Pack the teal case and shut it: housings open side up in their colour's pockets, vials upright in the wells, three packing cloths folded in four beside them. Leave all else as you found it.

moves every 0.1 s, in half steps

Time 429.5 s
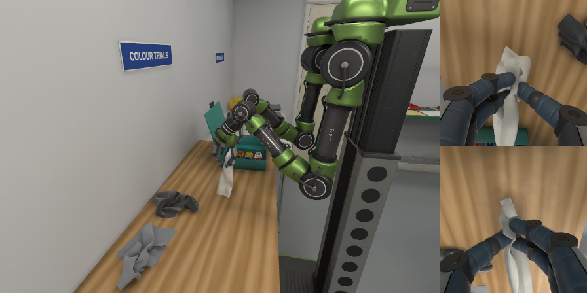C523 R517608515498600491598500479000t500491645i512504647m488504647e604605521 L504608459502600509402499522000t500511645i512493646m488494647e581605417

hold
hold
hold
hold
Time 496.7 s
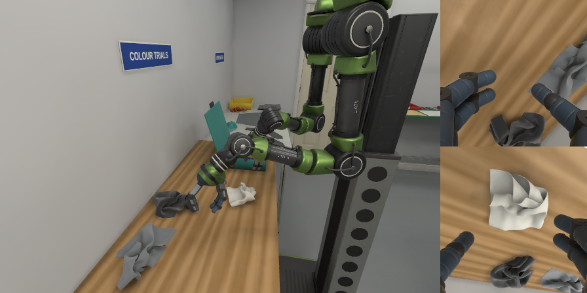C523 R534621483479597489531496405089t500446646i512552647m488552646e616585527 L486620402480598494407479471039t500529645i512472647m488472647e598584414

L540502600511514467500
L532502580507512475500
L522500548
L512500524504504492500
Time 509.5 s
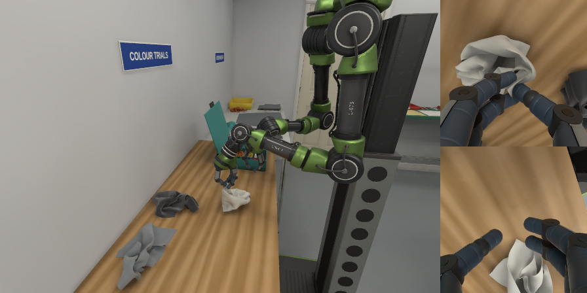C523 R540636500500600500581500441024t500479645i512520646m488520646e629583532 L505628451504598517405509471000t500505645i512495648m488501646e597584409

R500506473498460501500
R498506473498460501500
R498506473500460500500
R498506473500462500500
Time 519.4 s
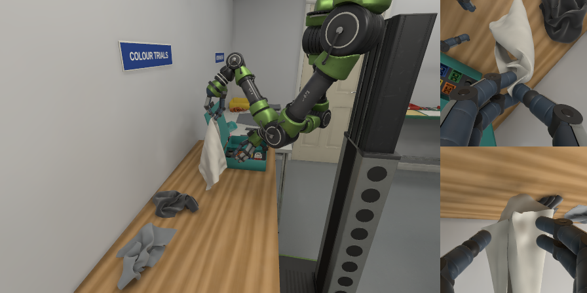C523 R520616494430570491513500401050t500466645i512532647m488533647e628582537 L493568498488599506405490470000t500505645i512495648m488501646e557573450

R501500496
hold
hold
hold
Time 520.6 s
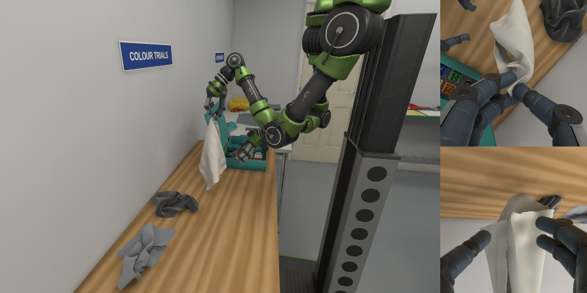C523 R520617494430570491513500401050t500466645i512532647m488533647e628582537 L493568497488599506405490470000t500505645i512495648m488501646e557573450

hold
hold
hold
hold
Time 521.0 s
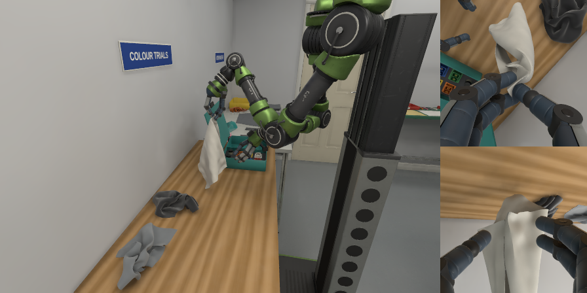C523 R520617494430570491513500401050t500466645i512532647m488533647e628582537 L493568497488599506405490470000t500505645i512495648m488501646e557573450

hold
hold
hold
hold
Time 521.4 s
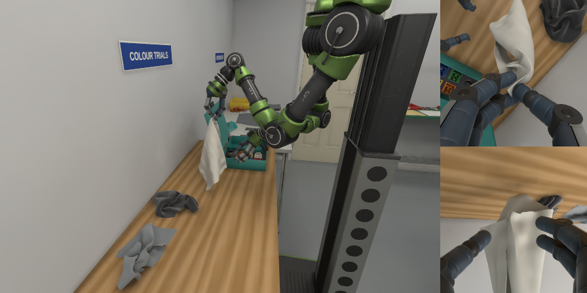C523 R520617494430570491513500401050t500466645i512532647m488533647e628582537 L493568497488599506405490470000t500505645i512495648m488501646e557573450

hold
hold
hold
hold
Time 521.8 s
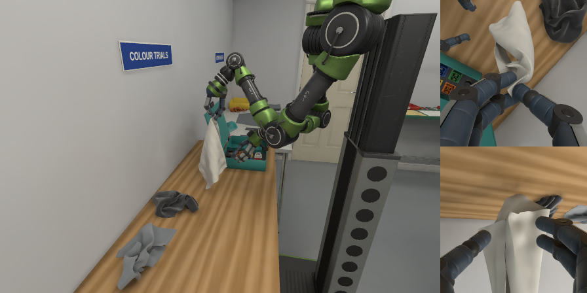C523 R520617494430570491513500401050t500466645i512532647m488533647e628582537 L493568497488599506405490470000t500505645i512495648m488501646e557573450

hold
hold
hold
hold
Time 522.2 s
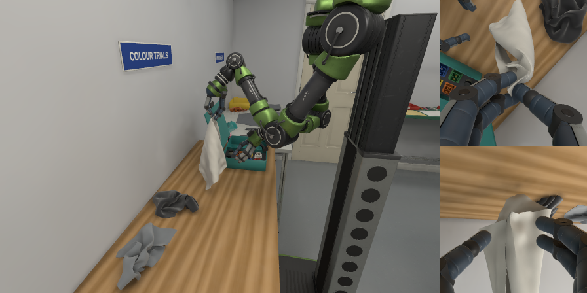C523 R520617494430570491513500401050t500466645i512532647m488533647e628582537 L493568497488599506405490470000t500505645i512495648m488501646e557573450

hold
hold
R500484500501502504500t500505500i500495500m500495500
R497466503501506508500i500497500m500496500
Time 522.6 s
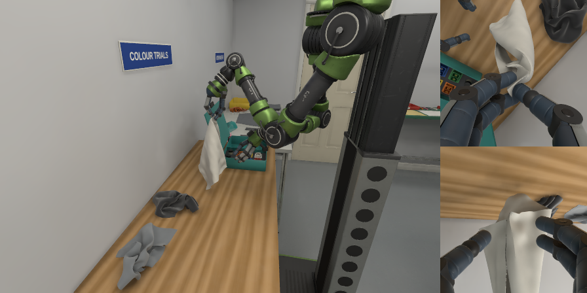C523 R520616494429570491513500401049t500467645i512532647m488532647e628582537 L493568497488599506405490470000t500505645i512495648m488501646e557573450

R492440509499512515500t500506499i500495499m500495499
R487424511498516520500t500503500i500497500m500497500
R477414514498516521500t500505500i500495500m500495500
R471418514500514519500
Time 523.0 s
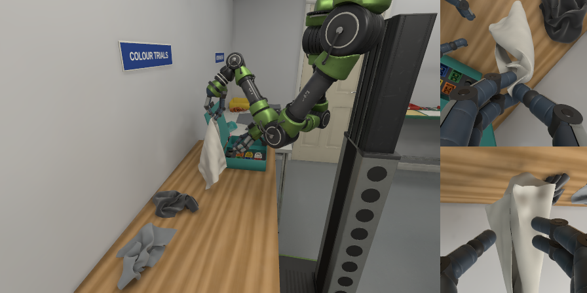C523 R518607496423564495506500400039t500472645i512528646m488528646e626583536 L493568498488599506405490470000t500505645i512495648m488501646e557573450

R474440510500510513500t500504500i500495500m500496500
Ri500498500
Rt500511497i500492498m500492498
Rt500502500i500498500m500498500
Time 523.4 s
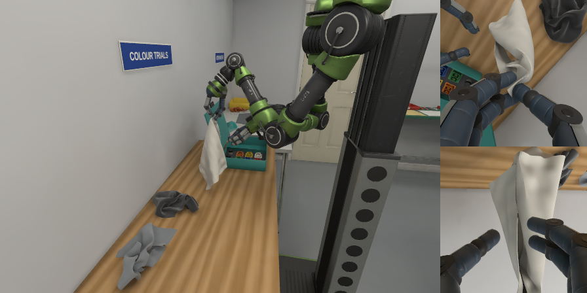C523 R514597498419559499501500400030t500476645i512523646m488524646e624583533 L493569497488599506405490470000t500505645i512495648m488501646e557573450

Rt500508498i500493499m500494499
Rt500496502i500502501m500502501
Rt500496501
hold
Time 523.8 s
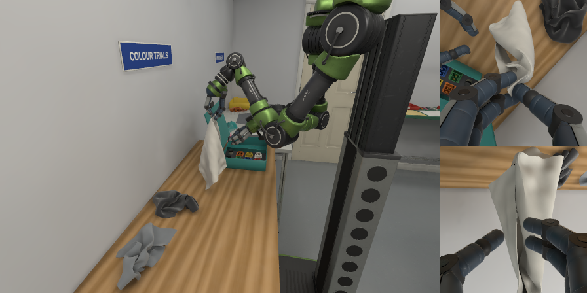C523 R514597498419558500501500400024t500480645i512520646m488521646e624583533 L493568498488599506405490470000t500505645i512495648m488501646e557573450

hold
hold
hold
hold
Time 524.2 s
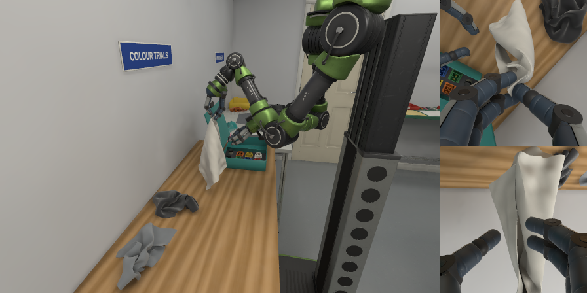C523 R514597498419558500501500400028t500477645i512522646m488522646e624583533 L493568497488599506405490470000t500505645i512495648m488501646e557573450

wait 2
R494496500501494502500
R485494500499486504500
R473490500499474509500
R465486501499466511500
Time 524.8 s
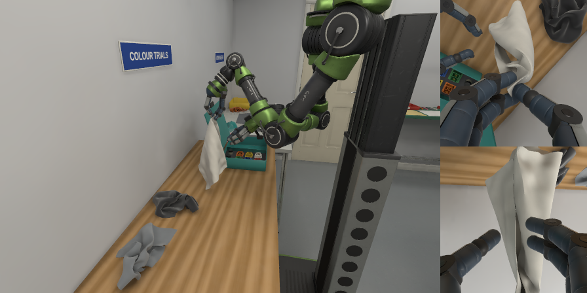C523 R511596498418557494507500400028t500477645i512522647m488522646e626583534 L493568497488599506405490470000t500505645i512495648m488501646e557573450

R458486505499468511500
R454488508501474508500
R449494510499484504500
R447500513
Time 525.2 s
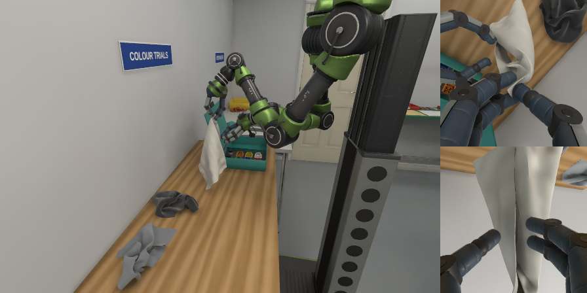C523 R505595499418553481523500403028t500477645i512522647m488522646e629583531 L493568498488599506405490470000t500505645i512495648m488501646e557573450

R453510511
R463520510
R478534505
R492546501
